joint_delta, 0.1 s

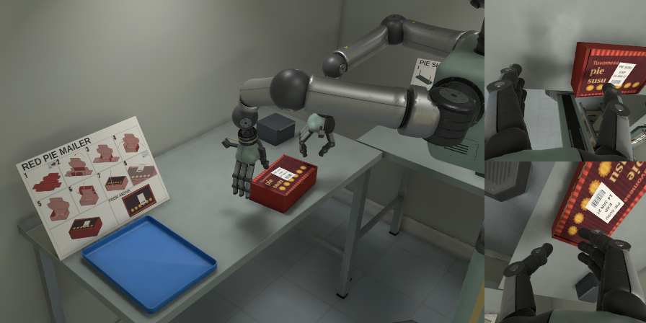R joints 90 23 -104 101 -72 -10 136, 526 -70 143, 14 4 -99, 85 51 14, 40, tips 0 -30 145, 23 28 147, 0 28 147, -23 28 146. L joints 99 28 -123 78 -57 22 -127, 602 185 136, -6 -18 -98, 1 -98 18, 126, tips 0 72 146, 23 -74 147, 0 -74 147, -23 -74 147. Torso joints 815. Base. Camera -133 1375 1051, 47 -71 -52, -83 -56 2

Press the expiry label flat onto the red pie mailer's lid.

R519608498590521476473501t500500500i500500500m500500500r500500500 L537532497553469495506500t500503498i500501500m500500500r500501500 T503 B500500500
